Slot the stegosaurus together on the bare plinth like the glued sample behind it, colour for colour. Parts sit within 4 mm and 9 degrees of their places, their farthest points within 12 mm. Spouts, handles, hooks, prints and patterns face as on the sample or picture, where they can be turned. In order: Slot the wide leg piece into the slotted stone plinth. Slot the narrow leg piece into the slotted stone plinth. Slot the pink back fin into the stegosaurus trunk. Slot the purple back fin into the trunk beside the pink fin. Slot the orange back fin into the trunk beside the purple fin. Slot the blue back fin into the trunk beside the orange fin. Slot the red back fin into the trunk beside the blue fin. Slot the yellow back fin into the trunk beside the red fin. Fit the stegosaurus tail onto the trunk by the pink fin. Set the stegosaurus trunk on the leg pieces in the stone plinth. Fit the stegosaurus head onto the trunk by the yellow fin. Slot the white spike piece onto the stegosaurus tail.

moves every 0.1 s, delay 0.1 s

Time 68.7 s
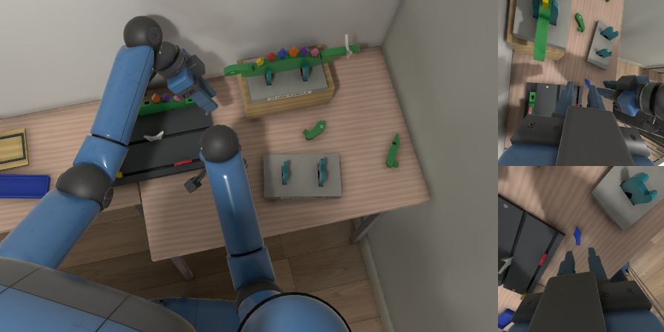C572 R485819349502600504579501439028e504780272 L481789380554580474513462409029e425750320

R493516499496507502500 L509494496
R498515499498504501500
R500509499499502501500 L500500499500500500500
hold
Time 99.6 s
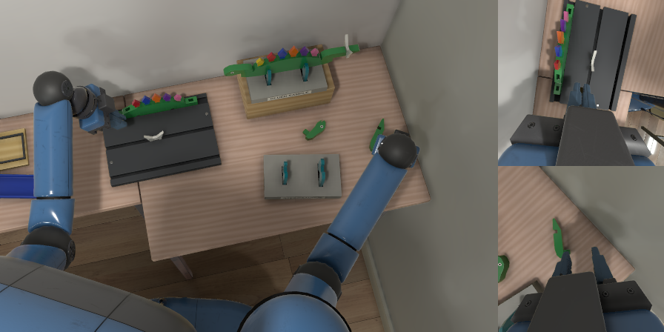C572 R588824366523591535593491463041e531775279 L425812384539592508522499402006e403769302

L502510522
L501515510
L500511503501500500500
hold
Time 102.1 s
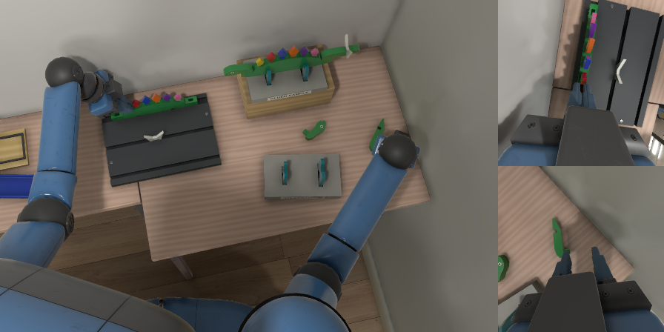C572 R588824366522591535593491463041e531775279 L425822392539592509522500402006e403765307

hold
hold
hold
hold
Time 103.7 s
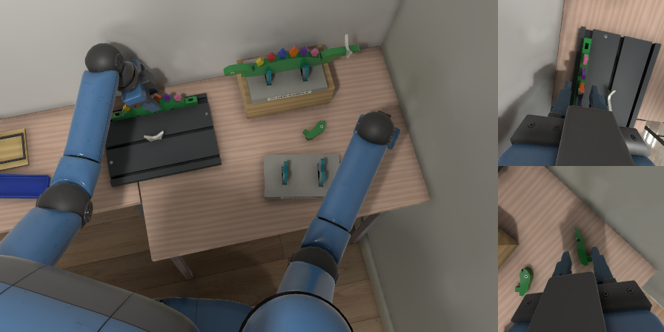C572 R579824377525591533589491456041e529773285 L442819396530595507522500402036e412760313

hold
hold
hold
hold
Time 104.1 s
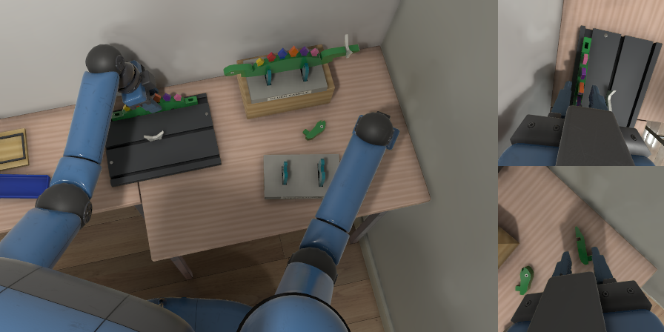C572 R578824377525591533589491456041e529773285 L442819396530595507522500402036e413760313

L500500500
R501499500
hold
hold
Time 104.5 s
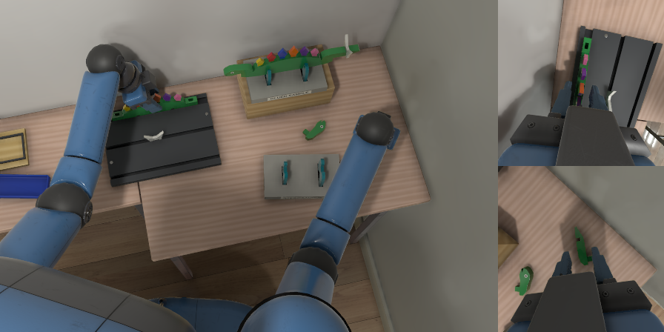C572 R579824377525591533589491456041e529773285 L442820396530595507522500402036e413760313

R500500500
hold
R501506503 L500507500
R504517507 L500519501
R506522509 L500524501
R506519508 L500520501
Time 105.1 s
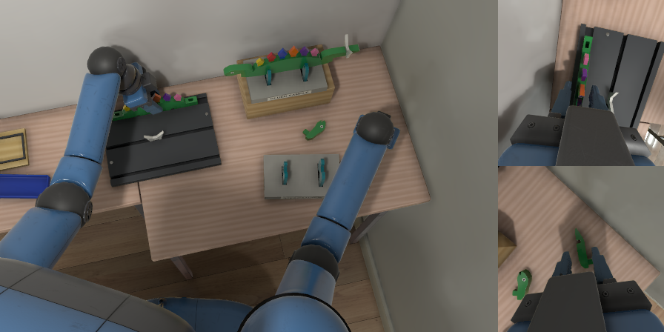C572 R580829379525591533589491456041e531771288 L442825396530595507522500402036e413759314

R504512504500500500460 L500512500500500500464
R501505501 L500505500
hold
hold
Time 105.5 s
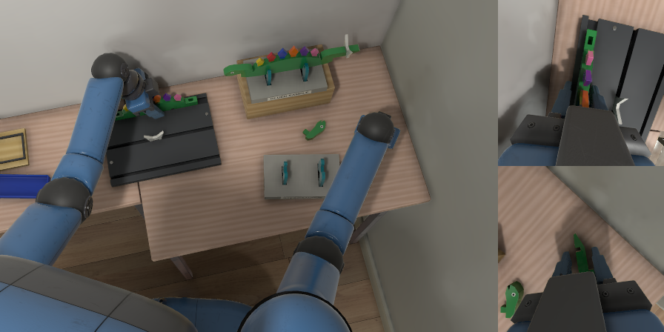C572 R581833381525591533589491456032e532770290 L442830396530595506522500402036e413758315

L500500499
hold
hold
hold
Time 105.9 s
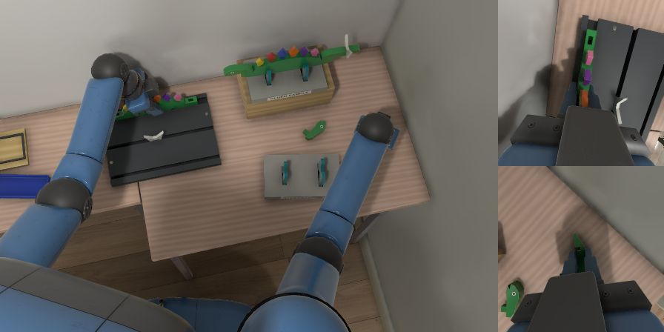C572 R581833381525591533589491456017e532770290 L442830396530595507522500402019e413758315

R500500500
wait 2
R499489498 L501490499499499499500
R496477496501500500500 L503479497497498498500
R487469495504503504500 L512472491493496496500
R477466495508506509500 L523470484490494494500
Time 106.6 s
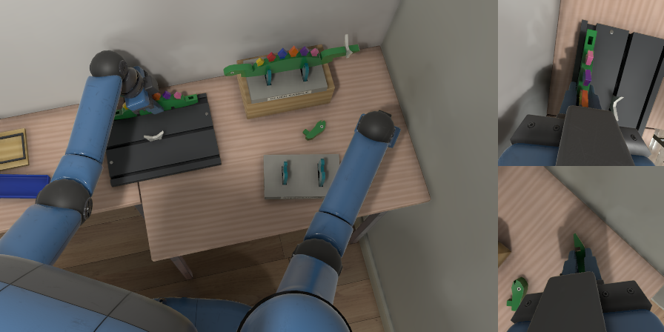C572 R580828380525591534589491456017e531771288 L443826396531595505523498403019e413759314

R469465496511508511500 L533471479487493493500
R463466496511509512500 L540474477485492492500
R459467497511509512500 L543478477485492492500
R457468498512509512500 L545480477485493491500
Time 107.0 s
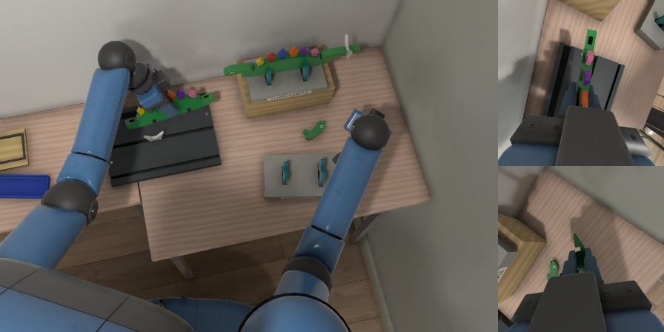C572 R567813378516588544583512446017e526776280 L456813387541591492532477408019e416759314

R457468498512509513500 L545482477485493491500
R457468498512508513500 L546484477485493492500
R457469498511508512500 L547485477485493492500
R457470498511509512500 L547486477485493492500
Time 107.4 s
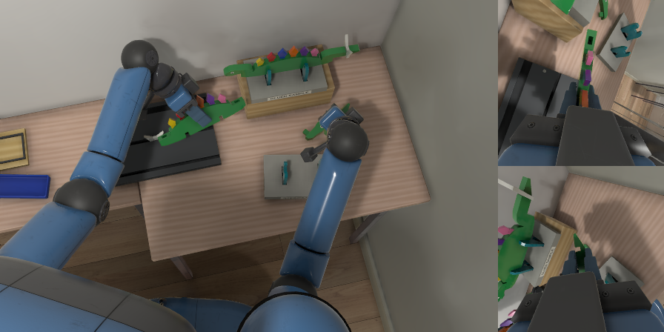C572 R548799377507581558571537440017e520779272 L477806377553582477537453420019e422757314

R456470500512509512500 L543489479486493492500
R457472503512508512500 L537491482488494493500
R464483509510507511500 L528492486491496495500
R473495516508506509500 L520494489494497496500
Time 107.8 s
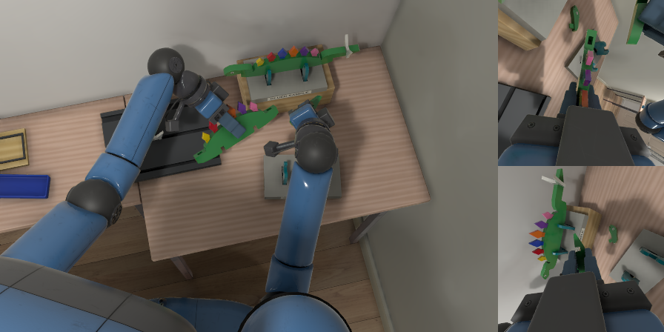C572 R529786377502571571554559440017e515781266 L496801368565569467538433436019e428756313

R486507519 L511497494496498498500
R497515519
R501516516501500500500
R501511512
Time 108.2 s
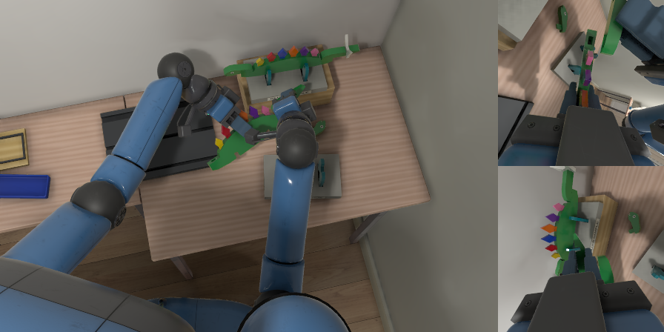C572 R522789385501566575546567441017e513781268 L502799365568564465538428442019e430756313

R500505505 L500499500
R500501501
L500499499
hold
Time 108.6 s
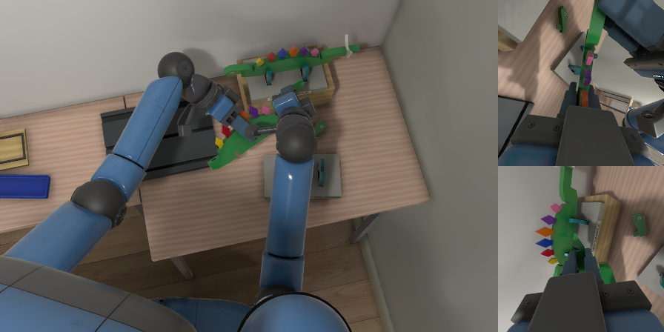C572 R522791388501565576546567442017e514781269 L502799365568565465538428442019e430755313

R500500499
R500501499500500501500
R501502498500499502500
R502503497
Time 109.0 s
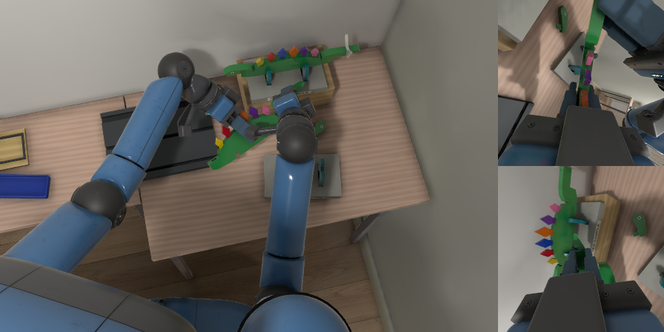C572 R522792387499565576545568442017e514781268 L502799365568565465538428442019e430756313

R502503497
R502503497
R502503497501500500500
R503502497505500504500
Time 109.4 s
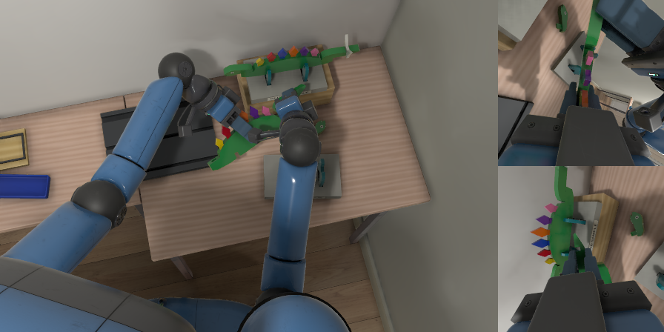C572 R523793386499565576545568442017e514781267 L502799365567565464538428442019e430755313

R503500497508500506500
R501500498502500501500
R500501500493500494500
R499502502488501491500
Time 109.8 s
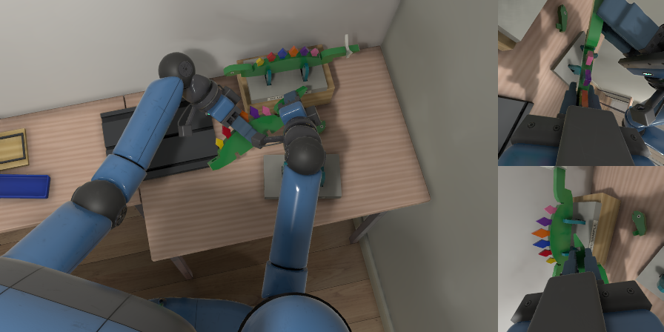C572 R524793386497562578543572445017e514782264 L502799365567565464538428442019e430755313

R499502502489501492500
R499499502498500498500
R499496501507499505500
R500496499507500505500
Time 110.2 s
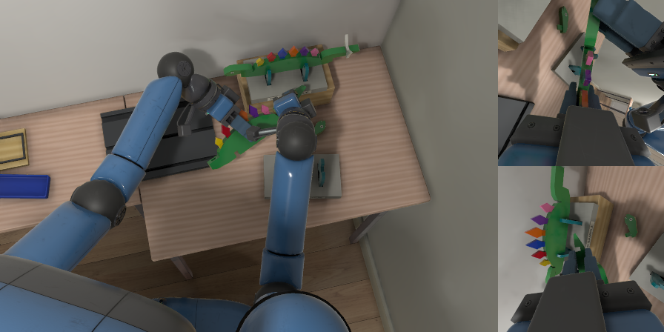C572 R523793387500567574546566440017e514781268 L501799366568564465538428442019e430756313

hold
hold
hold
hold
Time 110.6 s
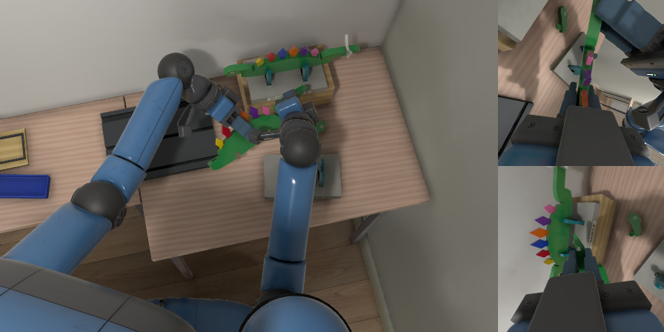C572 R523793386500565576545568442017e514781267 L502799365568565465538428442019e430756313

hold
hold
R499498500
hold
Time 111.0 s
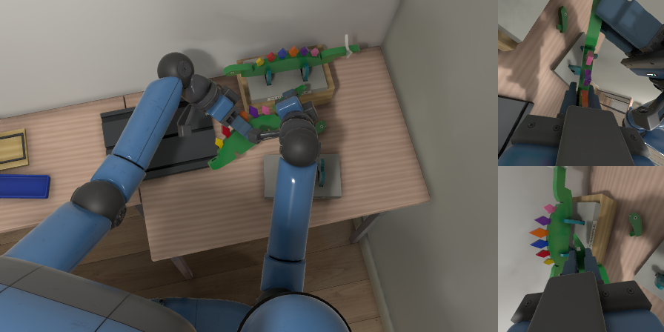C572 R523793386500565576545568442017e514781267 L502799365568565465538428442019e430756313

hold
hold
R500500500500500500540
R500500499500500500540
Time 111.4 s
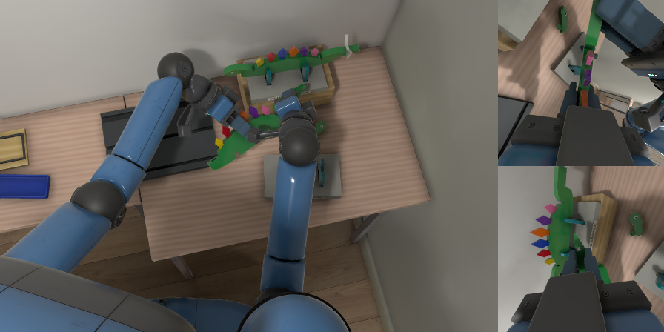C572 R523793387500566576545568442017e514781267 L502799365568565465538428442019e430756313

R500499499501500500540
R500499500501500500540
R500500500500500500540
R500500500500500500539
hold
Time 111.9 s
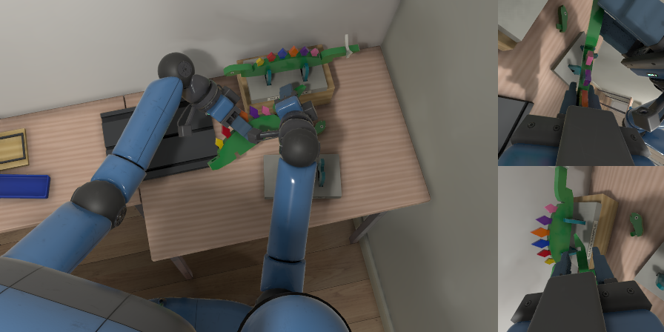C572 R523793386500565576545568442057e514781267 L502799365568565464538428442019e430756313

hold
hold
hold
R499502498499496501500
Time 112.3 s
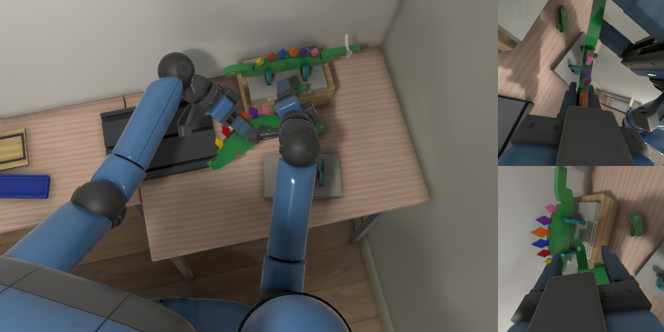C572 R523793386500565576545568442074e514781267 L502799365568565465538428442019e430756313

R497506495498490501500
R495508494497486501500
R493508494497484501500
R492507494497484501500
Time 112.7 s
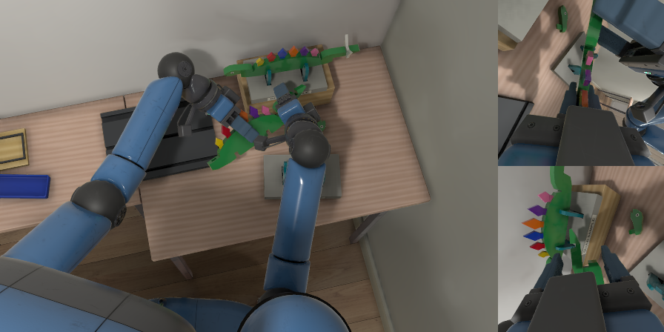C572 R521796384484568572555567449074e515781268 L502799365568565465538428442019e430756313

R491506494497485501500
R493505495498488501460
R498503497499494501460
R500501498499499500460
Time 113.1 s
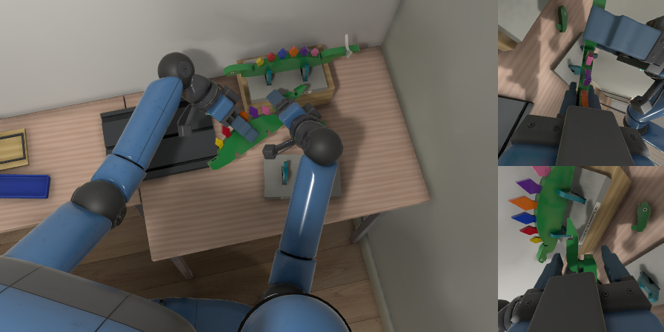C572 R518798382471569566562566457069e517780269 L502799365568565465538428442019e430756313

R500500499500501500460
R500500499501500500468
R499500499501498499500
R499500499501498498500
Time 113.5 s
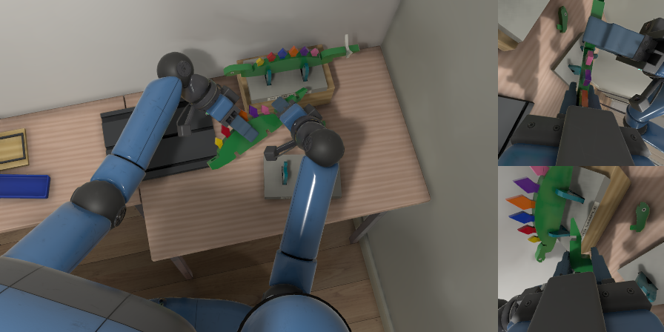C572 R519799382472569566562566458037e517781269 L501799365568564465538428442019e430756313

R499500499501496497500 L500500499500501500500
R499500499502496497500
hold
hold
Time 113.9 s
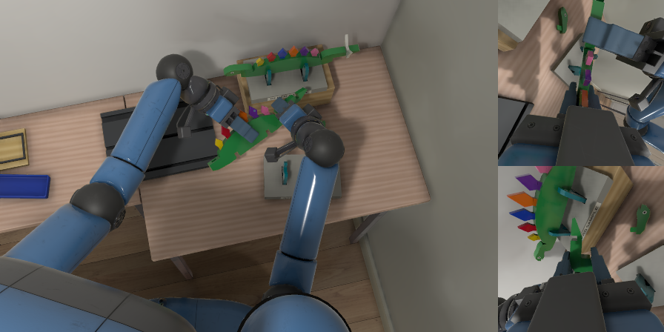C572 R519799382472569567565565460037e516781269 L501799365569564466538428442019e429757312

R500500499500498499525
R500501498
hold
R500500499
hold
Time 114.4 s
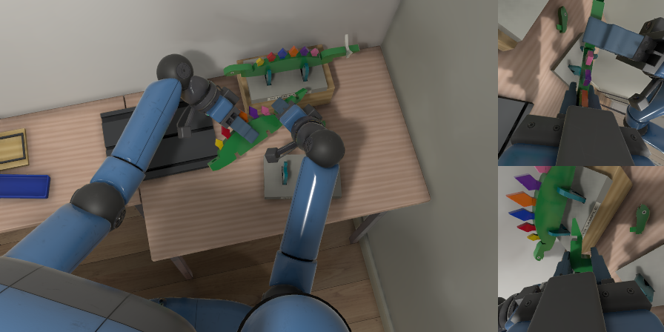C572 R519799382471569566565565460048e517781268 L501799365568564465538428442019e430756313

hold
hold
hold
R502494494
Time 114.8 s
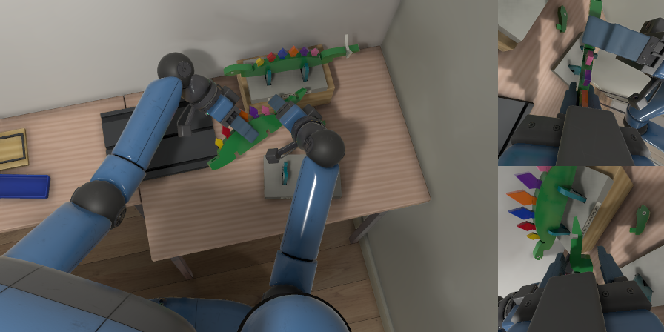C572 R519799382471569566566565461062e517781268 L501799365568564465538428441019e430756313

R505489489
R507484484
R507482483 L499500499
R504488489 L493503498501502501500
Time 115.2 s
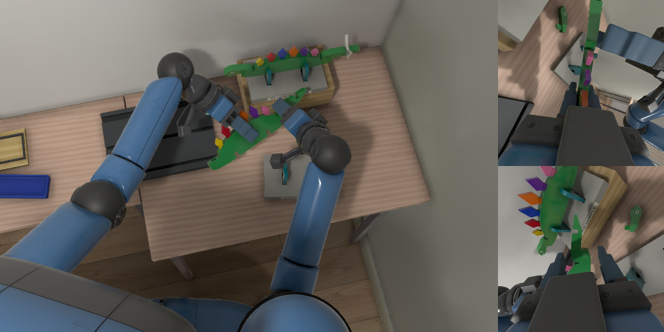C572 R521794376471569566566565461062e517781266 L501799365568564465538428441019e430756313

R503496495500500499500 L485508496501505503500
R509500494496501496500 L478512494501507504500
R517502492492503493484 L474514493501508505500
R521513498490504491500 L473515493501509505500
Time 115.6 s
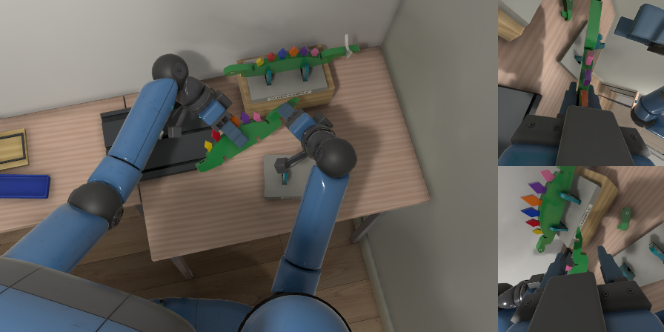C572 R526792373477574563569558456062e517781266 L492804363560569460536431437019e427757312

R522526506488504489500 L475514493501509505500
R521532511487504488500 L479511494501507504500
R520532512487505488500 L484508496501505503500
R519532512487505488500 L491505498
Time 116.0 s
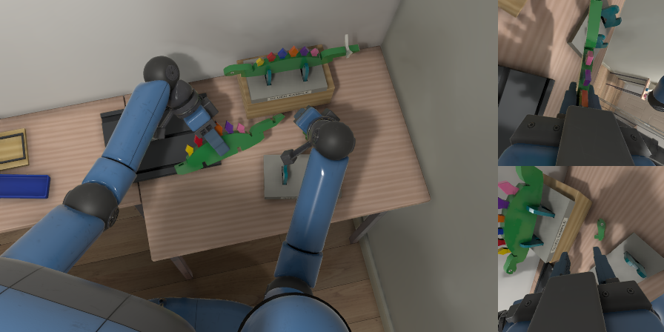C572 R534803376492586550573539444046e518779273 L484809360552572455533434432019e426758312

R517532511487504488500
R515529509488504489500
R512525507491504491500
R508521505494503494500
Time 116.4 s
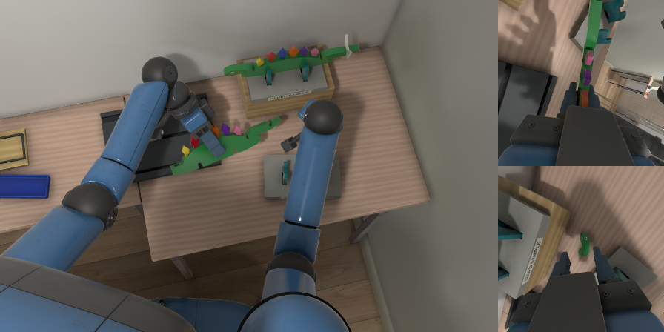C572 R542817381510594533574515434046e519776283 L482810360551573454533435432019e425758312

R504517504496501496500 L500499499
R501509503
R500502500
hold
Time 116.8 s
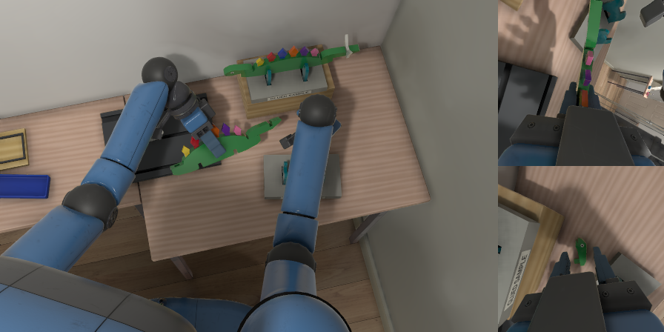C572 R543824382515595528573508433046e519774288 L482810360551573454533435432019e425758312

hold
R502512504
R504524507
R504523507501500500500
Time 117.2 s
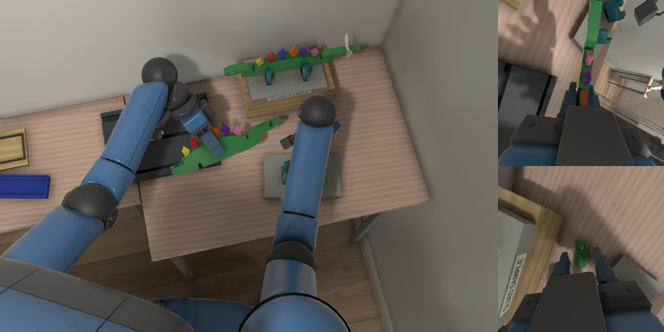C572 R544827383515595528573508433046e519773288 L482810360551573454533435432019e425758312

R503515505501500500460
R501508502500500500460
R500502500500500500460
R500500500
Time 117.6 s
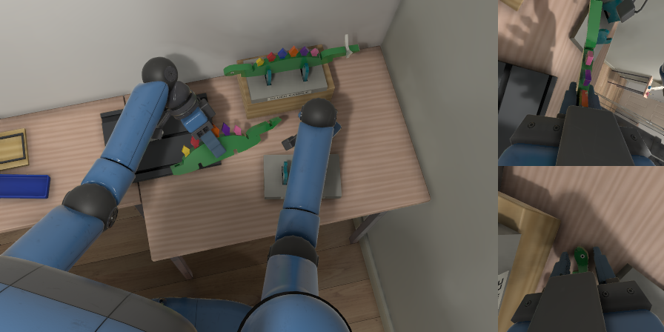C572 R545833385515595528573508432046e520772290 L483810360551573454533435432019e425758312

hold
R500499500500500500470
hold
hold
